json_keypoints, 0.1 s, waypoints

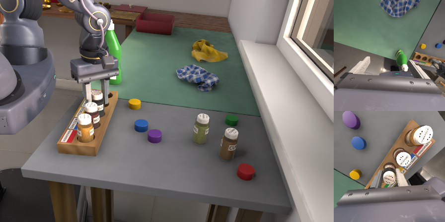R 345 -198 872, 0 0 -100, -86 -50 0, 36. L 451 157 1111, 0 0 -100, 0 -100 0, 110. Base. Camera 415 -882 1259, 15 84 -52, 99 -13 8
{"right": {"points": [344.7, -198.4, 991.8, 369.4, -184.1, 871.8, 320.6, -212.4, 871.7]}, "left": {"points": [451.1, 157.1, 1230.7, 450.9, 92.2, 1110.7, 450.9, 222.2, 1110.7]}, "base": [0.0, 0.0, 0.000]}

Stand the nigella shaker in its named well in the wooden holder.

{"right": {"points": [345.0, -198.1, 988.1, 376.9, -179.7, 868.1, 313.5, -216.8, 868.1]}, "left": {"points": [450.4, 156.7, 1231.7, 450.3, 91.7, 1111.7, 450.3, 221.7, 1111.7]}, "base": [-0.1, 0.1, 0.000]}
